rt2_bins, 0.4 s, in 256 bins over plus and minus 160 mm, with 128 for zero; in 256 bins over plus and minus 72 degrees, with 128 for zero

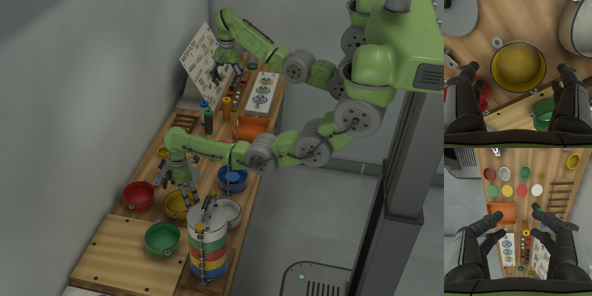R 549 -326 311, 0 0 -100, 100 2 0, 48, tips 18 -32 146, 18 32 147, -18 32 146, -18 -31 146. L 616 89 74, 0 0 -100, -82 58 0, 126, tips 19 74 146, 18 -74 146, -18 -74 146, -18 74 147. Base. Camera 182 1158 1224, 20 -75 -63, -97 -25 -1

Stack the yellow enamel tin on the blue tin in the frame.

0 128 128 128 128 128 128 158 128 128 128 128 128 128 128 128 128 128 128 128 130 130 101 128 128 129 19 128 122 128 128 135 128 128 135 128 128 122 127 128 128 128
